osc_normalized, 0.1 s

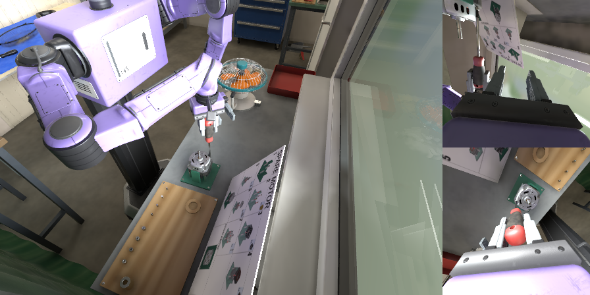R 442 -60 228, 0 0 -100, -67 -75 0, 33. L 444 68 174, 80 -60 -6, 60 80 -1, 46. Base. Camera 721 -513 755, -29 58 -76, 89 46 1

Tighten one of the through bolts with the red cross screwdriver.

[0.002, -0.004, 0.000, -0.003, -0.012, -0.358, 0.99, 0.000, 0.000, 0.000, 0.000, 0.000, 0.000, 0.02, 0.000, 0.000, 0.000]
